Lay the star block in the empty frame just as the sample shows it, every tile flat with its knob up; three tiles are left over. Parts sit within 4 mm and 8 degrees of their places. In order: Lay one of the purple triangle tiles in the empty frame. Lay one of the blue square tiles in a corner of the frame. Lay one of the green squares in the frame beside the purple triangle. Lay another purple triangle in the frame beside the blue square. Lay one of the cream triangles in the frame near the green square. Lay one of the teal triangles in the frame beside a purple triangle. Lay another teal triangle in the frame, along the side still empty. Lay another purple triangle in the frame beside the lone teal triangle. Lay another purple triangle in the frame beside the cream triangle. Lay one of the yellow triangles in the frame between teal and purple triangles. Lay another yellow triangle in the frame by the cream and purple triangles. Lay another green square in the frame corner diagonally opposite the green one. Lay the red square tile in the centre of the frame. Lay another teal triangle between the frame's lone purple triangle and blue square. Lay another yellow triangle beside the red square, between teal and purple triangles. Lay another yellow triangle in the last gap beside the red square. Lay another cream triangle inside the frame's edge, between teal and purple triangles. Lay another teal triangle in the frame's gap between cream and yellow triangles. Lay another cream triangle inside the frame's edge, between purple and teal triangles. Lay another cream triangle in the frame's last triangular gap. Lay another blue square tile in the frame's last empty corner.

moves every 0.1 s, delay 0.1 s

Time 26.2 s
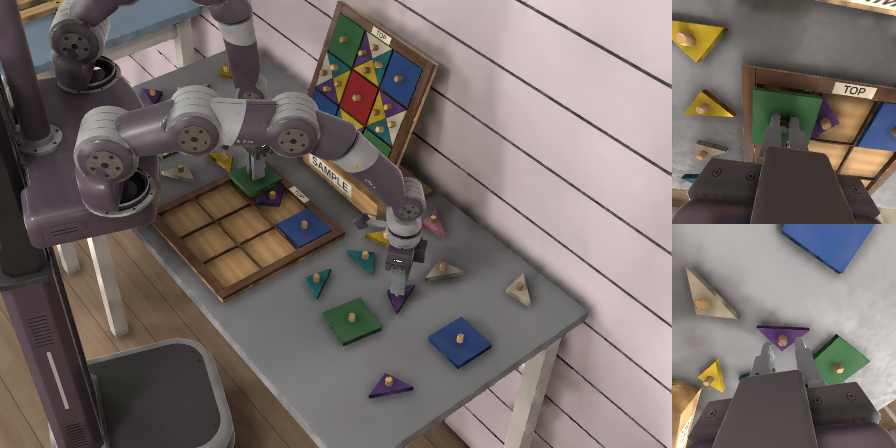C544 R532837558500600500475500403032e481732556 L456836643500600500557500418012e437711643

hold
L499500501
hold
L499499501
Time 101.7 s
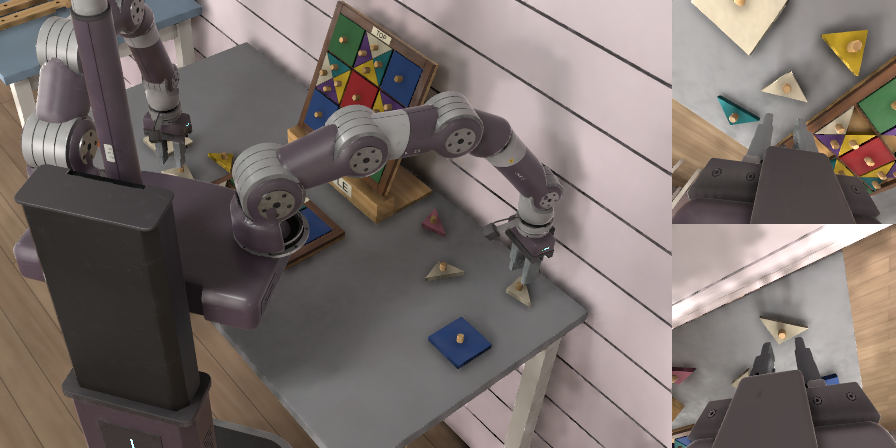C544 R595833563500600500543500410032e547726549 L410830649500600500595500468031e400712615

L542500529501509499500
L540501528501509499500
L533506523501507499500
L525511517501505499500
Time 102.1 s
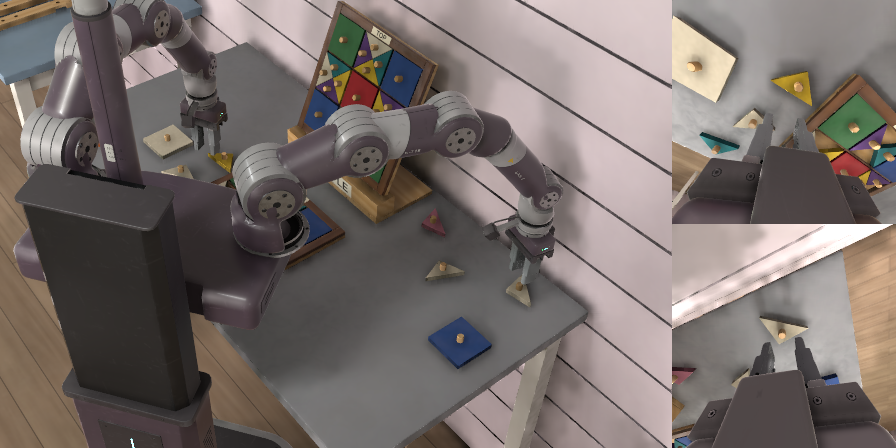C544 R595833563500600500543500410032e547726549 L428830661499600500590500456031e410721618

L513512509500503499500
L504511504
L500506501
hold
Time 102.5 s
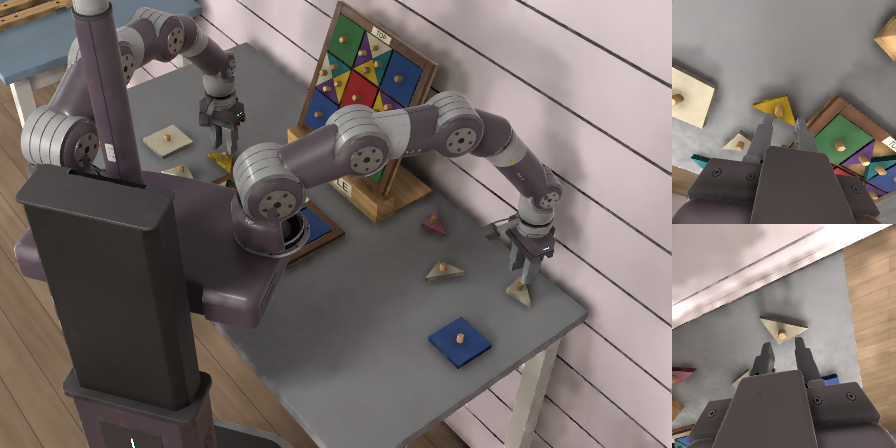C544 R595833563500600500543500410032e547726549 L436834666500600499587500451031e414730621

hold
hold
L498500501
L497500502
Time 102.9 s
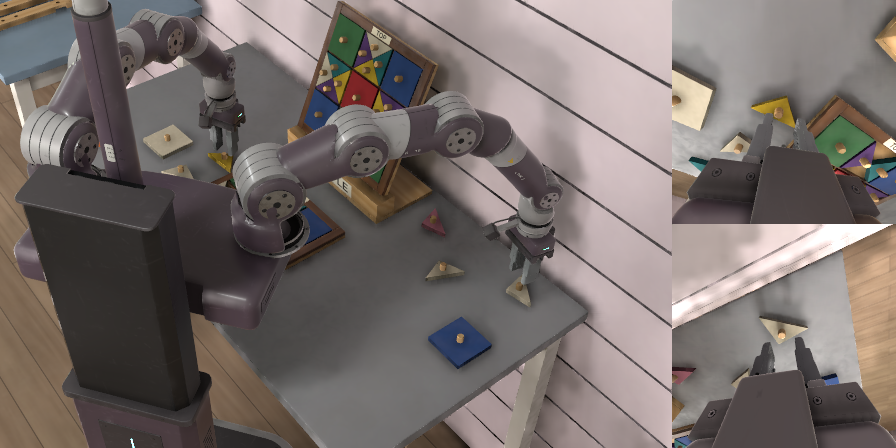C544 R595833562500600500543500410032e547726549 L436836666500600500587500452031e413730621

L496502503
L496505504501501500500
L497507503
L498507501
